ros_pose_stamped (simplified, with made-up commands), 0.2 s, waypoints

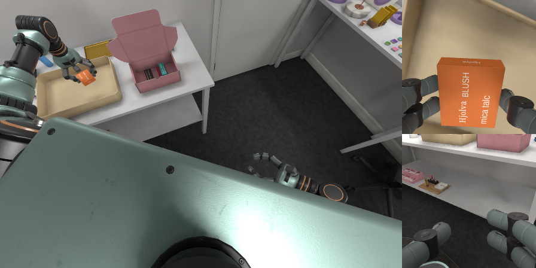R 279 -147 96, 24 91 -35, 97 -26 0, 35, tips 0 -26 146, 12 25 147, -12 25 147. L 441 690 133, 8 14 -99, -86 51 0, 52, tips 0 35 145, 12 -34 147, -12 -33 147. Base. Head 17 68. Camera 107 18 680, 36 11 -93, 29 -96 0
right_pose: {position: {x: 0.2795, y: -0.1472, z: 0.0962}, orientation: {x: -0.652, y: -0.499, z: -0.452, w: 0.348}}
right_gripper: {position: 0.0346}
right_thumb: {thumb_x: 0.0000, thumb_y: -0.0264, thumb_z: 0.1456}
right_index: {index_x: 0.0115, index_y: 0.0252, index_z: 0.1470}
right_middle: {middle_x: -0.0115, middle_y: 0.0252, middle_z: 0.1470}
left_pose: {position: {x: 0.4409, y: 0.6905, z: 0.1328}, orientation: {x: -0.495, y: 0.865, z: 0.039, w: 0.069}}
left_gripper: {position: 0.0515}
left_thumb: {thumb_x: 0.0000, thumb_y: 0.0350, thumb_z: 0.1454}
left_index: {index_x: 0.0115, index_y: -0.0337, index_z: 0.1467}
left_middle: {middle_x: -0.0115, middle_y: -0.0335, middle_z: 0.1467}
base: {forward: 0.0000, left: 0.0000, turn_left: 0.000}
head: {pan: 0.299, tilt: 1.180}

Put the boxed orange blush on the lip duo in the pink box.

right_pose: {position: {x: 0.2798, y: -0.1473, z: 0.0961}, orientation: {x: -0.650, y: -0.502, z: -0.453, w: 0.346}}
right_thumb: {thumb_x: 0.0000, thumb_y: -0.0267, thumb_z: 0.1457}
right_index: {index_x: 0.0115, index_y: 0.0254, index_z: 0.1471}
right_middle: {middle_x: -0.0115, middle_y: 0.0254, middle_z: 0.1471}
left_pose: {position: {x: 0.4779, y: 0.6281, z: 0.1374}, orientation: {x: -0.456, y: 0.887, z: 0.035, w: 0.069}}
left_gripper: {position: 0.0370}
left_thumb: {thumb_x: 0.0000, thumb_y: 0.0255, thumb_z: 0.1436}
left_index: {index_x: 0.0115, index_y: -0.0260, index_z: 0.1457}
left_middle: {middle_x: -0.0115, middle_y: -0.0258, middle_z: 0.1457}
base: {forward: -0.0001, left: -0.0010, turn_left: 0.001}
